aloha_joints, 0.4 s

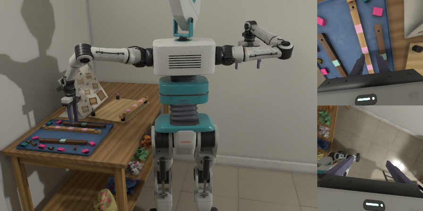R joints 51 94 -29 120 -76 108 -151, 310 -429 1076, 0 0 -100, 0 -100 0, 128. L joints 63 123 -109 94 105 -49 35, 85 664 827, 0 0 -100, 95 -31 0, 42. Torso joints 393. Base. Camera -1666 120 1623, 93 1 -38, 0 -100 -3
[1.105, 2.141, -1.895, 1.646, 1.836, -0.849, 0.613, 0.32, 0.892, 1.633, -0.501, 2.087, -1.334, 1.888, -2.628, 1.00, 0.393, 0.000, 0.000, 0.000]

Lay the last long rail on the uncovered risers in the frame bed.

[1.139, 2.102, -1.980, 1.541, 1.888, -0.810, 0.614, 0.32, 0.891, 1.634, -0.502, 2.087, -1.334, 1.887, -2.629, 1.00, 0.393, 0.000, 0.000, 0.000]
